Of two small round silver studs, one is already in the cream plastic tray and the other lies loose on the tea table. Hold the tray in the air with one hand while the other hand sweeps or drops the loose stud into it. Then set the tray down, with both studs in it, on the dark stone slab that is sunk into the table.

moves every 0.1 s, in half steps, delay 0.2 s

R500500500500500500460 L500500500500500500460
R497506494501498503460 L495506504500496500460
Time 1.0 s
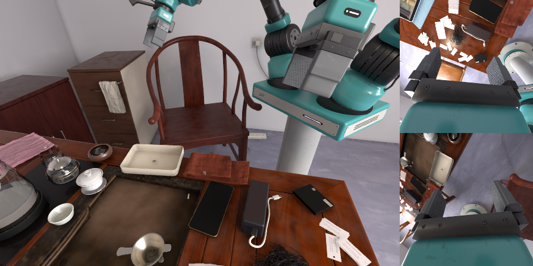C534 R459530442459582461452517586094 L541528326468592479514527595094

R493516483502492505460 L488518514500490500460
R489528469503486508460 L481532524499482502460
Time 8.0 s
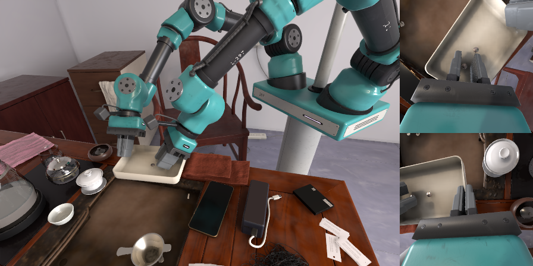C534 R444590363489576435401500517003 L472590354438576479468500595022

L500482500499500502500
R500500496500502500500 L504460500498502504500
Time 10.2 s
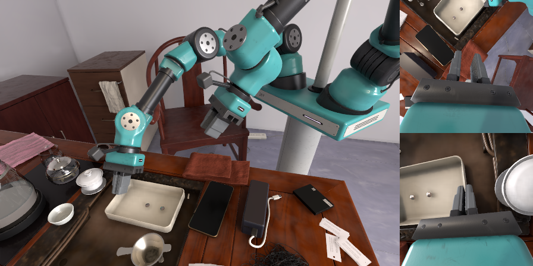C534 R442608345482576437404500527010 L505568357441578481469499595022

R501490503
R502472510
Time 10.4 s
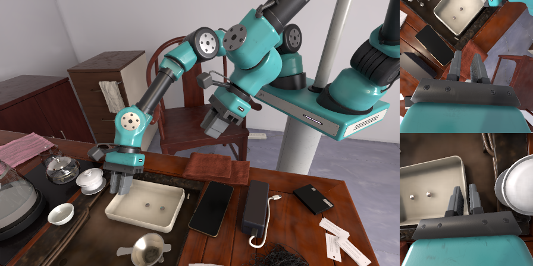C534 R442608345482575437404500527016 L505568357441578481469499595022

R506456519
R510446523501500498500
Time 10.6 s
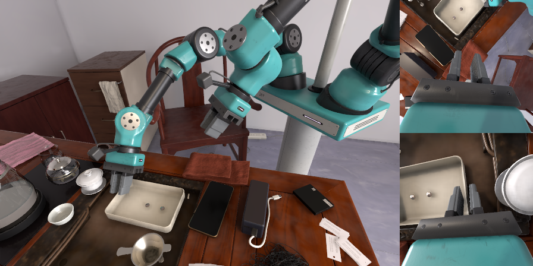C534 R442607345482575437404500527016 L505568357441578481469499595022

R521444533503498495500
R533444549506496492500
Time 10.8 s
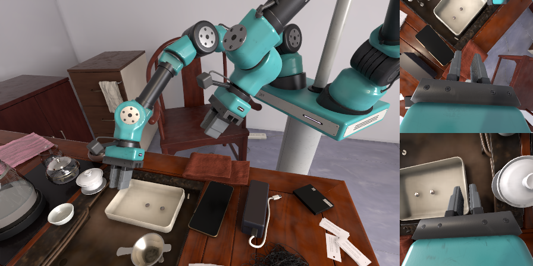C534 R442603347482575437404500527016 L505568357441578481469499595022

R543446561507496490500
R547446565507496490500
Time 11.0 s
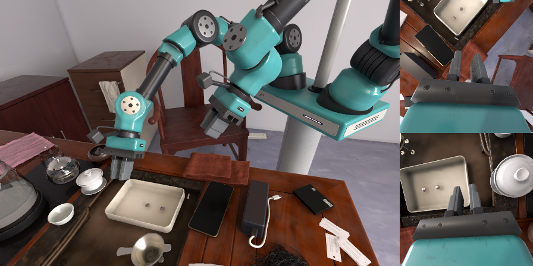C534 R444597350484576437404501527016 L505568357441578481469499595022

R540456557507496490500
R531468541505496491500
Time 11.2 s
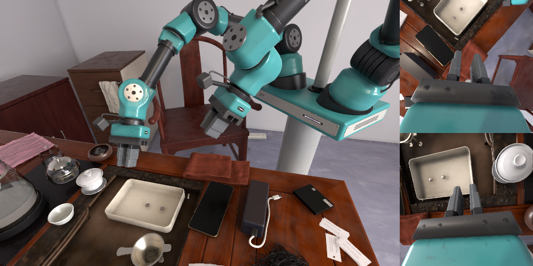C534 R450589358488579440403504525016 L505568357441578481469499595022

R518484525
R508494511502498496500
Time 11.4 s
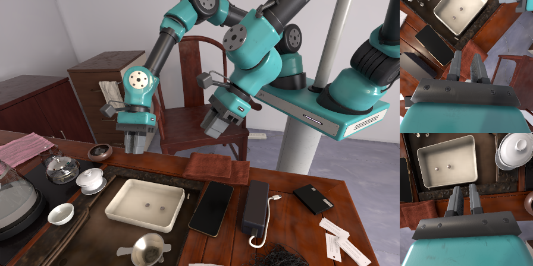C534 R453585363490580441403506524016 L505568357441578481469499595022

hold
hold
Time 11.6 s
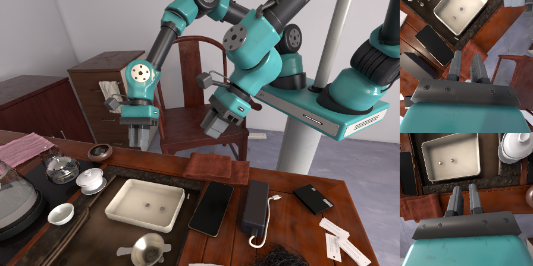C534 R455583366492581441403508523016 L505568357441578481469499595022

hold
hold
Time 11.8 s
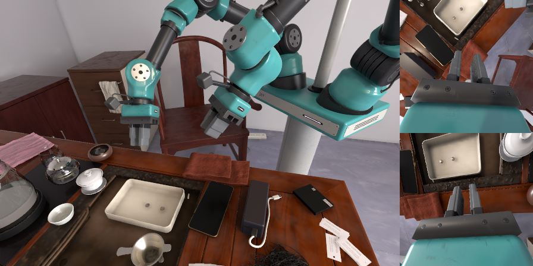C534 R456583366494581442403509523016 L505568357441578481469499595022

hold
hold
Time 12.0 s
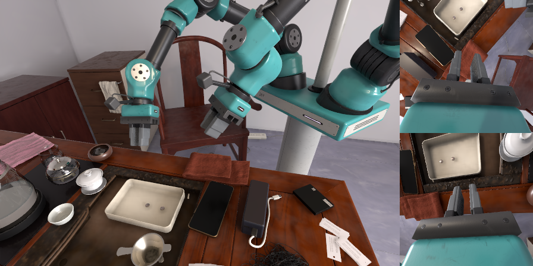C534 R456583366494581442403509523016 L505568357441578481469499595022

hold
hold
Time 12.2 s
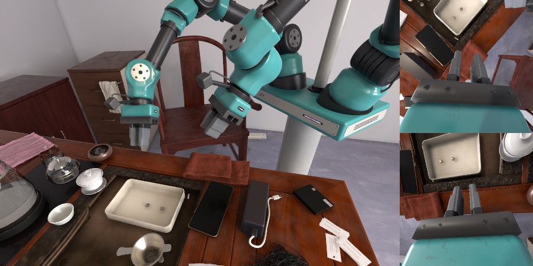C534 R456583366494581442403509523016 L505568357441578481469499595022

hold
hold
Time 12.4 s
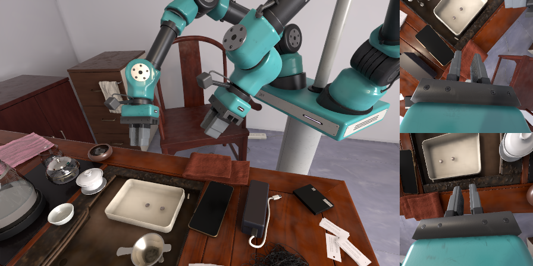C534 R456583366494581442403509523016 L505568357441578481469499595022

hold
hold
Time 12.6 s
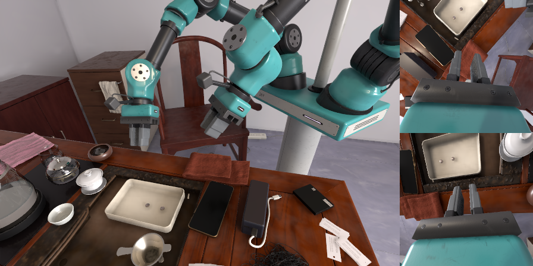C534 R456583366494581442403509523016 L505568357441578481469499595022

done
